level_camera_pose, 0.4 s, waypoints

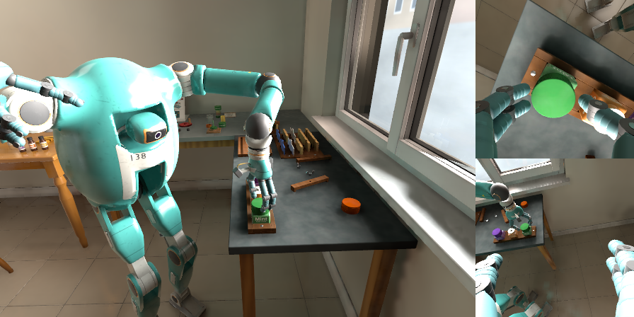R -333 96 431, 77 64 3, -6 13 -99, 126, tips 0 -75 146, 12 74 147, -12 74 147. L 45 438 649, 0 100 -1, -43 1 90, 59, tips 0 38 145, 12 -38 146, -12 -38 146. Base. Camera 523, -2 41 91, 100 5 0
R417524358577564503494513401126t500500500i500500500m500500500 L511610412500600499457501590059t500500500i500500500m500500500 B500500500

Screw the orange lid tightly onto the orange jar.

L522602419513598489416517552063t500502500i500499500m500498500
